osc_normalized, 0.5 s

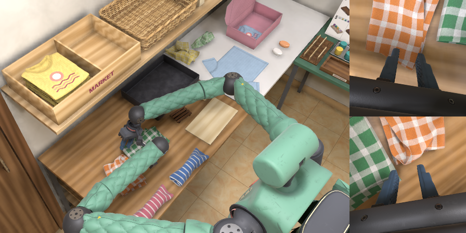R 801 97 897, 4 43 -90, 15 89 43, 33. L 659 128 888, 29 34 -90, -6 -93 -37, 29. Base. Camera -25 700 2474, 39 -46 -80, -73 -68 4

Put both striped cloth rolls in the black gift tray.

[0.013, -0.047, 0.086, -0.054, 0.024, -0.023, 0.41, 0.013, 0.025, 0.079, -0.073, 0.001, 0.001, 0.47, 0.000, -0.001, -0.002]
